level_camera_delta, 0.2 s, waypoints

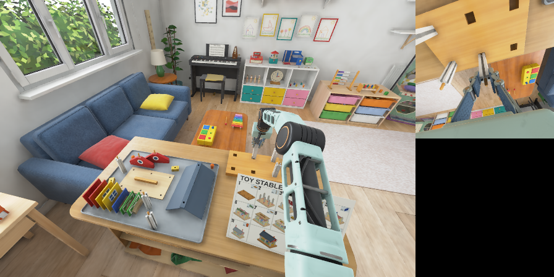R 297 664 753, 8 94 33, -97 0 23, 23. Base. Camera 810, 0 63 77, 100 0 0

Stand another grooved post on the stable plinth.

R500511500500500500491 B500500500
